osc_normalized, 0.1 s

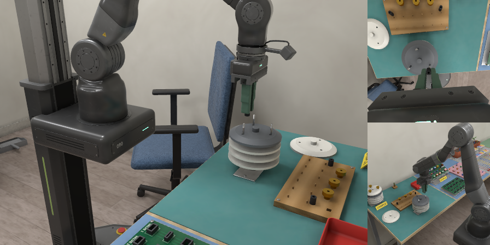R 507 19 186, 0 0 -100, -6 -100 0, 12. Base. Camera 745 -754 480, -44 81 -39, 88 47 0

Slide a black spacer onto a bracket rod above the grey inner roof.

[-0.003, -0.002, -0.002, 0.000, 0.000, 0.000, 0.85, 0.000, 0.000, 0.000]
